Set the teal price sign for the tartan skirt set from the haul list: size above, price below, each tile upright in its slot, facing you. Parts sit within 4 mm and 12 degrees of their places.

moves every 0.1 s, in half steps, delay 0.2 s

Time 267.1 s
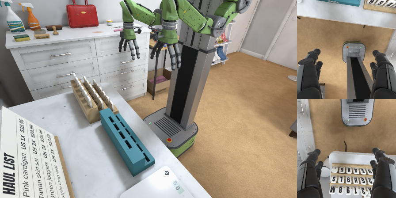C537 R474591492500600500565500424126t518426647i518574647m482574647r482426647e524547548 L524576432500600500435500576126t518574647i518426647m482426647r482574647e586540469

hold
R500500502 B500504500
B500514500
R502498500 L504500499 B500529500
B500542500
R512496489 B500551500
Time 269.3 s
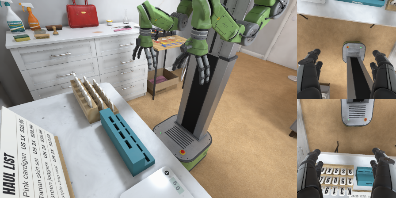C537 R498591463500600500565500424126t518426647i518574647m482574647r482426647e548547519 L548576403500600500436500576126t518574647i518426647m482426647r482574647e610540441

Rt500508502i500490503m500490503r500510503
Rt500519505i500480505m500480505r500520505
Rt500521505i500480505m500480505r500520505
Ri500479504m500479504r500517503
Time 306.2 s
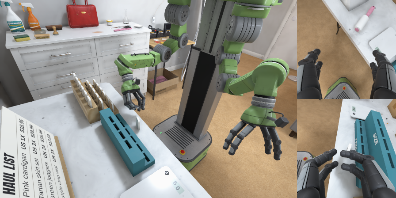C537 R492630403530573439431472433008t518469647i518493634m482493635r482469647e526590496 L590605329492588453400492503126t518574647i518426647m482426647r482574647e605595420

R505494497500470525500
R503494497500470525500
R503494497500470525500
R505494497500470525500
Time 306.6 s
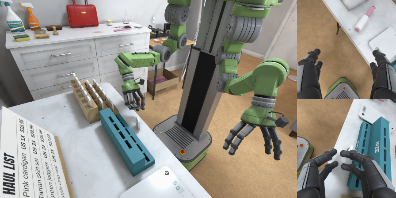C537 R492629402529578445453462421008t518469647i518493634m482493635r482469647e525589493 L590605329492588453400492503126t518574647i518426647m482426647r482574647e605595420

R505494497500470525500
R505494497500470525500
R504494499502470522500
R506494499502470522500
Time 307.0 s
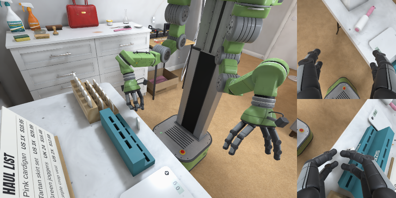C537 R493628401526583451478456413008t518469647i518493634m482493635r482469647e525588491 L590605329492588453400492503126t518574647i518426647m482426647r482574647e605595420

R503494497502470522500
R505494497502468522500
R505492497502468522500
R503494497502468522500
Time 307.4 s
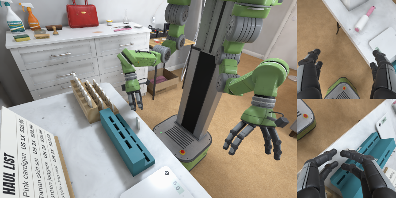C537 R494627400523587457501455411008t518469647i518493634m482493635r482469647e524588488 L590605329492588453400492503126t518574647i518426647m482426647r482574647e605595420

R503494497502468522500
R506494499502468522500
R506494499502468522500
R505492497503468520500
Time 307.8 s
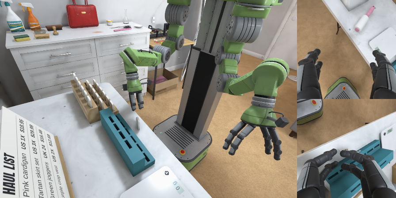C537 R494626399517592463532460414008t518469647i518493634m482493635r482469647e525587485 L590605329492588453400492503126t518574647i518426647m482426647r482574647e605595420

R503492497503468520500
R506494499503468520500
R504494499503468520500
R504494499505468519500
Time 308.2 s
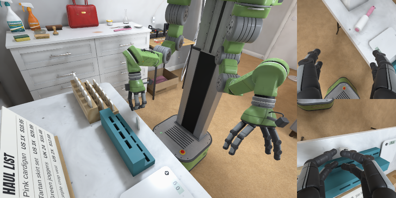C537 R495625399511594469557468424008t518469647i518493634m482493635r482469647e525587483 L590605329492588453400492503126t518574647i518426647m482426647r482574647e605595420

R503494497505468521500
R505492497505468521500
R506492499505468519500
R506494499504468517500e505508486 Le500498500
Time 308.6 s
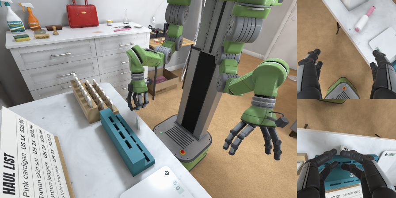C537 R496624398504596474576480439008t518469647i518493634m482493635r482469647e526586480 L590605329492588453400492503126t518574647i518426647m482426647r482574647e605595420

R504494499505466519500
R504494499507466519500
R506492499507468519500
R504492499507468519500
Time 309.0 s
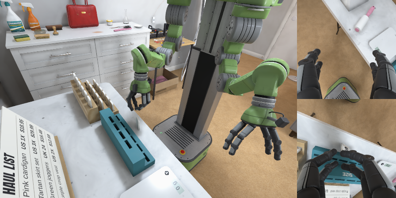C537 R496623397498597478589492456008t518469647i518493634m482493635r482469647e528588477 L590605329492588453400492503126t518574647i518426647m482426647r482574647e605595420

R505494497509466518500
R504494499509466518500
R504494499509468518500
R504494499509468518500
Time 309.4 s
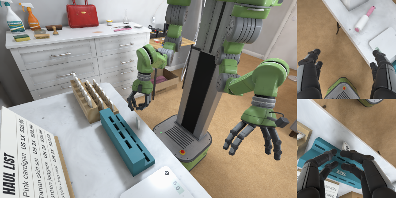C537 R497622396488598482598508481008t518469647i518493634m482493635r482469647e529588475 L590605329492588453400492503126t518574647i518426647m482426647r482574647e605595420

R506494499509468518500
R506494499510468516500
R504494499510472514500
R504494499508476515500
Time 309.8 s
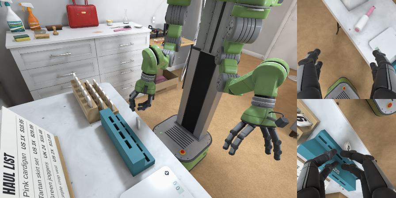C537 R498621396480597486598521505008t518469647i518493634m482493635r482469647e531588473 L590605329492588453400492503126t518574647i518426647m482426647r482574647e605595420

R502496500504484509500
hold
hold
hold
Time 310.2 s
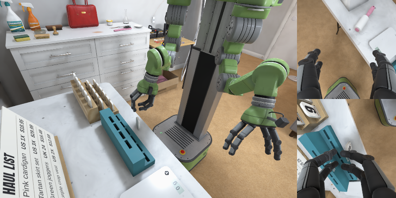C537 R498620395475596487595527518008t518469647i518493634m482493635r482469647e532589472 L590605329492588453400492503126t518574647i518426647m482426647r482574647e605595420

R502498501503494503500
R502498501506488507500
R504496501506486509500
R502496501504486507500
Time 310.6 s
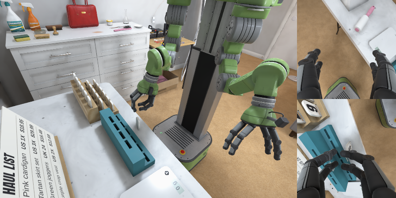C537 R498620395473596488593529523008t518469647i518493634m482493635r482469647e533589472 L590605329492588453400492503126t518574647i518426647m482426647r482574647e605595420

R502496500504486507500
R502498500504488507500
R505502497
R505506497500498502500
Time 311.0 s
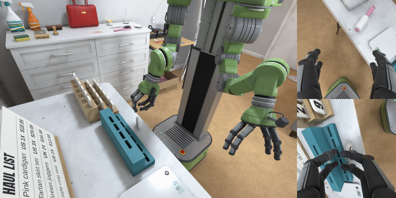C537 R498620395470595488589532532008t518469647i518493634m482493635r482469647e534589472 L590605329492588453400492503126t518574647i518426647m482426647r482574647e605595420

R504504499
hold
hold
hold
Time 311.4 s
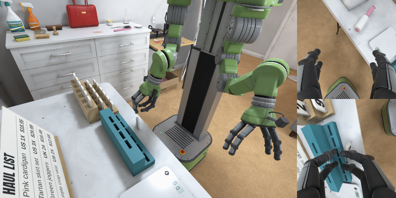C537 R499621394469594488589533533008t518469647i518493634m482493635r482469647e534590471 L590605329492588453400492503126t518574647i518426647m482426647r482574647e605595420

hold
R500510502
R500522502
R500538502
R500548502
R500558502
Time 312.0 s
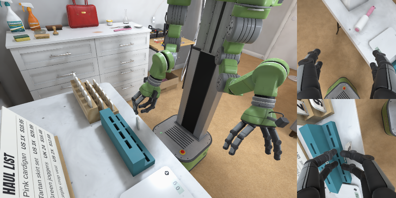C537 R499625394469594488589533533008t518469647i518493634m482493635r482469647e535592472 L590605329492588453400492503126t518574647i518426647m482426647r482574647e605595420

R499556502
R499546502
R500536502
R500524502
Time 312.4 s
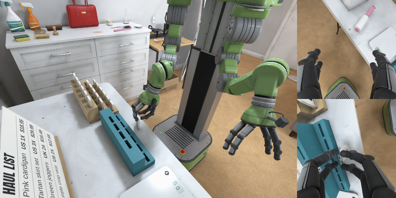C537 R499637394469595489589533533008t518469647i518493634m482493635r482469647e535596474 L590605329492588453400492503126t518574647i518426647m482426647r482574647e605595420

R500514502
hold
R500500502
hold
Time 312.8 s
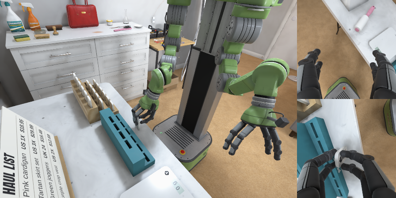C537 R499640394469594489589533533008t518469647i518493634m482493635r482469647e535597474 L590605329492588453400492503126t518574647i518426647m482426647r482574647e605595420

hold
Rt500503501i500499499m500499499r500502501
hold
Rt500504501
Rt500505500i500499499m500499499r500503500
Rt500506500r500504500
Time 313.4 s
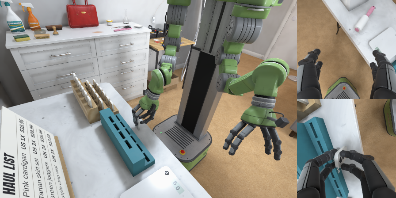C537 R499640393469594488589533533005t518472648i518493634m482492634r482471648e535597474 L590605329492588453400492503126t518574647i518426647m482426647r482574647e605595420

Rt500506499
Rt500507499i500497498m500499499r500504500
Rt500508498i500496497r500505499
hold
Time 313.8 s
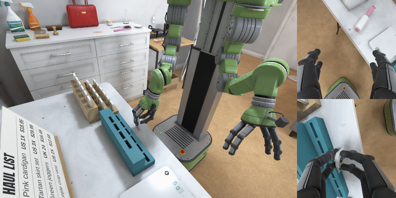C537 R499640393469594488589533533003t518475648i518493634m482493634r482473648e535597474 L590605329492588453400492503126t518574647i518426647m482426647r482574647e605595420

Ri500497498m500498498r500504499
Rm500497498r500503499
hold
R499498502
R500490502
R501476498
R505456486500498500500
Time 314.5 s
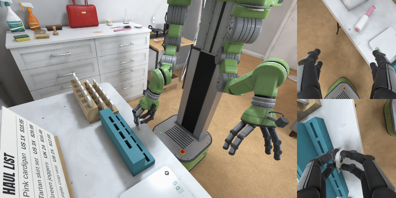C537 R499640394469594489589533533003t518475648i518494634m482493634r482473648e535597474 L590605329492588453400492503126t518574647i518426647m482426647r482574647e605595420

R507440471
R515436445500494500500
R520440425499488502500
R522450416497484505500
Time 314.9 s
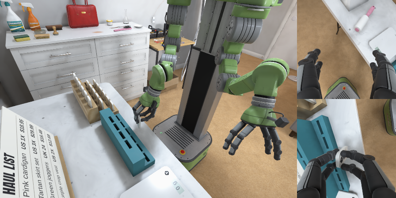C537 R501629387469594488588533535003t518475648i518494634m482493634r482473648e535591467 L590605329492588453400492503126t518574647i518426647m482426647r482574647e605595420

R521456420495482505500
R521460427495482505500
R518462433495482505500
R517466438497486505500
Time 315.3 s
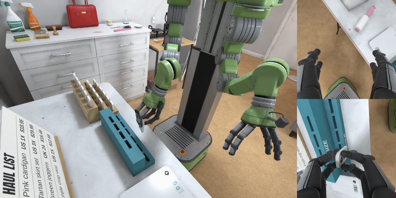C537 R505620370468593483582536544003t518475648i518494634m482493634r482473648e535581455 L590605328492588453400492503126t518574647i518426647m482426647r482574647e605595420

R515470445497488503500
R514474451497490503500
R514480457
R512486464498496500500
